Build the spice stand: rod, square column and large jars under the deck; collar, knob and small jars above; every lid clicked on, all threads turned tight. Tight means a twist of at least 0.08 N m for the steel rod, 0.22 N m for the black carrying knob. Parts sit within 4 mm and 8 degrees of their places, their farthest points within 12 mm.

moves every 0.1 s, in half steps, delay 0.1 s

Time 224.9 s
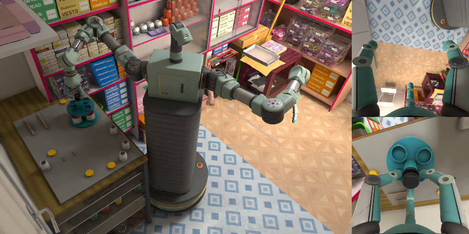C544 R367765567500600499503499400044t500470647i526515646m474515647e393691630 L656754528500600500402500518142t500582647i571459647m429459647e613705475

R500498500500468500500
R501498503500490500500
R501498503
hold
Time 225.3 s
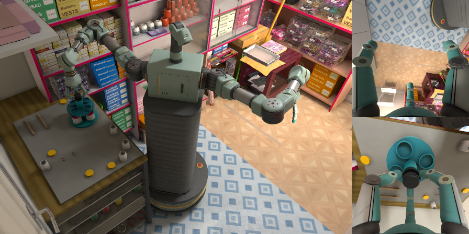C544 R366765567500600500530500405044t500470647i526515646m474515647e393695631 L656754528500600500402500518142t500582647i571459647m429459647e613705474

hold
Rt500505500i496498500m505498500
hold
Rt500505500i496497500m505498500
Rt500505500i500499500m505497500
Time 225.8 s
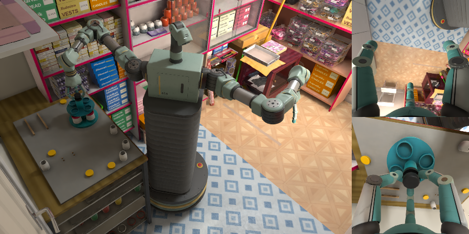C544 R367765567500600500529500404038t500474647i523514646m477514647e393695631 L656754528500600500402500518142t500582647i571459647m429459647e613705475

Rt500504498i494496497m506496497
Rt500513494i483490491m517490491
Rt500520490i473485485m525485484
Rt500521490i473484484m526485484
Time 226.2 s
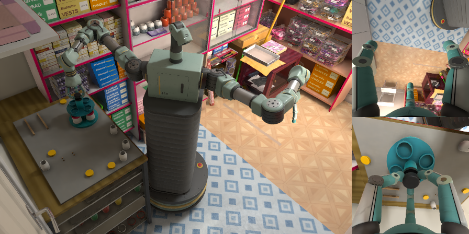C544 R366766567500600500529500404031t500477646i522512646m480512646e393695631 L656754528500600500402500518142t500582647i571459647m429459647e613705475

R501498503500522500500
R501498503500564500500i473485485
R501500503500604500500e507452486
R502500501500628500500
R502500501500634500500e509442480
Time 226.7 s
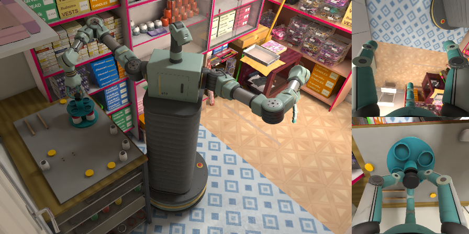C544 R366766567500600500504500400031t500477646i522512646m480512646e393691630 L656754528500600500402500518142t500582647i571459647m429459647e613705475

R502502501498638499500
R500502500498638499500e509440471
R500502500500638500500t500521489i472485483m527485483
R500502500500628500500t500524487i468483480m530483480e507444466
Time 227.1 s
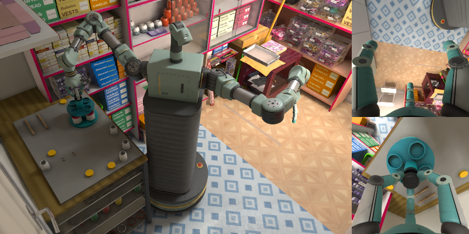C544 R367766567500600500435500424031t500477646i522512646m480512646e395681626 L656754528500600500402500518142t500582647i571459647m429459647e613705474

R500502500500610500500t500527485i465481476m533481476
R500502500499592502500t500528483i464481474m534479474
R498502499497582501500
R498502499498578499500t500528484i463482474e504468473
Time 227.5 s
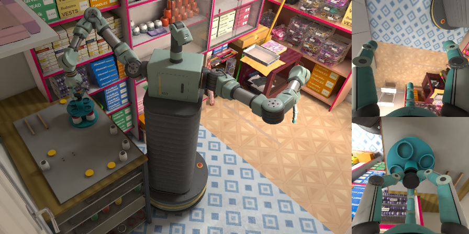C544 R367766567500600500402500478030t500478645i522511645m482513645e396672620 L656755528500600500402500518142t500582647i571459647m429459647e613705474

R498502499498576499500
R498502499500568500500i462484474m532477474
R496502498500552500500
R496502498500538500500
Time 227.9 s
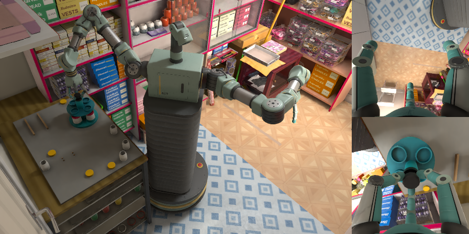C544 R367766567500600500402500519030t500478645i523510645m482513645e397667616 L656755528500600500402500518142t500582647i571459647m429459647e613705474

R496502498498530499500
R496502498498528499500e499494493
R496502498498526499500i461485474m531476474
R496502498500526500500
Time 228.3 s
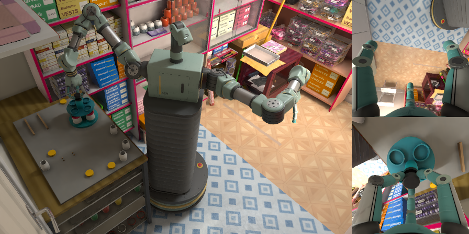C544 R367766567500600500407500538030t500478645i523510645m482513645e397664613 L656755528500600500402500518142t500582647i571459647m429459647e613705474

R496502498500526500500
R496502498500526500500
R497500501500500500500i460486474m531475474
hold
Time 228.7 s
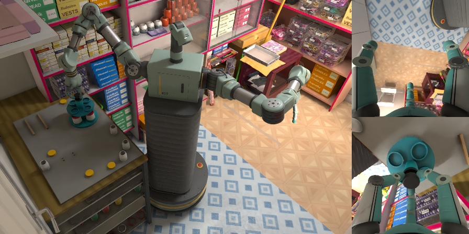C544 R367766567500600500413499550030t500478645i523510645m482513645e397662611 L656755528500600500402500518142t500582647i571459647m429459647e613705474

hold
hold
hold
hold
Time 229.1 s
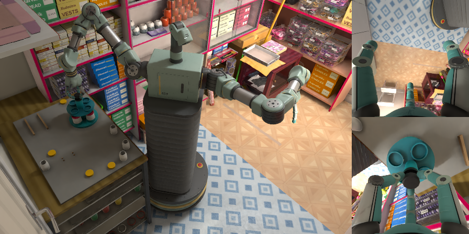C544 R367766567500600500412499547030t500478645i522512645m481512645e398663612 L656755528500600500402500518142t500582647i571459647m429459647e613705474

Re497518516
Re493536534
Re489556550
Re487566556
Re486572553
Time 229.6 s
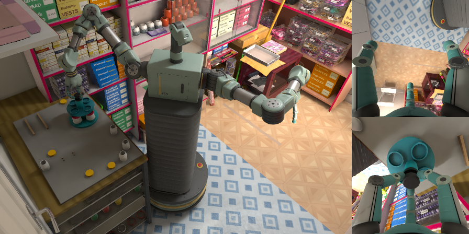C544 R367766567500600500412499547030t500478645i522512645m481512645e397667616 L656755528500600500402500518142t500582647i571459647m429459647e613705475

Re486574549
Re486578544
Rt501527484i460486474m531475474e487578542
Re485578535
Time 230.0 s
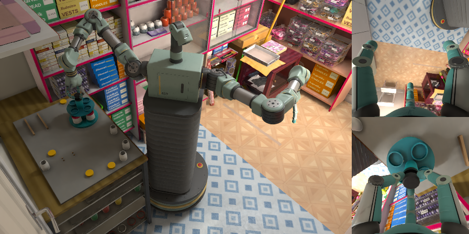C544 R367766567500600500412499547030t500478645i522512645m481512645e395678624 L656755528500600500402500518142t500582647i571459647m429459647e613705474

hold
hold
hold
hold
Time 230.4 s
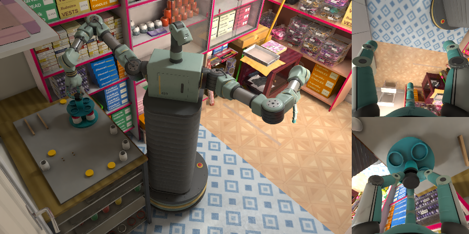C544 R367766567500600500412500547030t500478645i521512645m481512645e394687629 L656754528500600500402500518142t500582647i571459647m429459647e613705474

R499498502t501523488i467486480m528481481e499506502
Rt500509497i486495495m511491495e499508502
R499496502t500499500i500500501m499500500
Rt500498500i501501500m499501500
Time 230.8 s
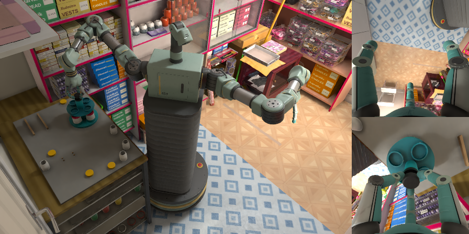C544 R367766567499600500411499546032t500477646i522512646m480513646e394688629 L656755528500600500402500518142t500582647i571459647m429459647e613705474

R499496502t500497500i502502500m498501500
R498494504t500497499i503502499m498501499
R499488502t500491500i507505500m492504500
R501480503t500492501m492504500
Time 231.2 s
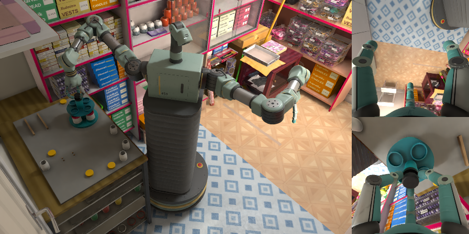C544 R367765567500600500412500547042t500471645i526515646m476515646e394688629 L656754528500600500402500518142t500582647i571459647m429459647e613705474

R500470500500498500500t500494501
R498460495
R487454467500496500500e484478473
R474454434500494500500t500499500e460482445
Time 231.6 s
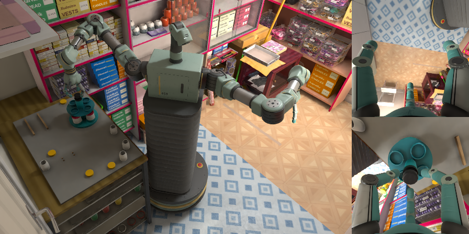C544 R367761566500600500411499546054t500465646i530517646m470518646e395686628 L656754528500600500402500518142t500582647i571459647m429459647e613705475

R462476402e431500421
R457506386498494499500e418518403
R454538383e413538399
R455560385498494499500e416556398
